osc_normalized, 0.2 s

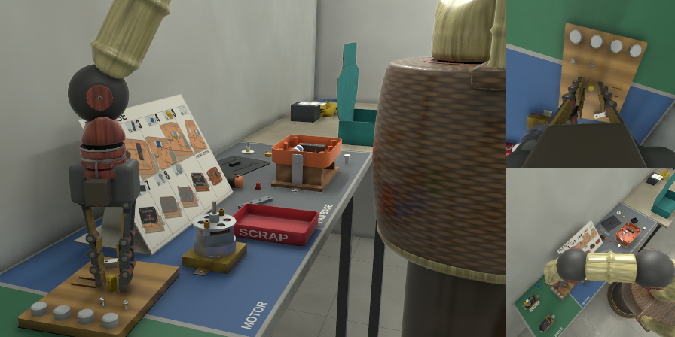R 463 487 44, 0 0 -100, 87 49 0, 26. Base. Camera -88 995 414, 49 -83 -27, -86 -51 0

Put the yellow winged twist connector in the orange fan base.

[0.000, 0.000, 0.000, 0.000, 0.000, 0.000, 0.88, 0.000, 0.000, 0.000]
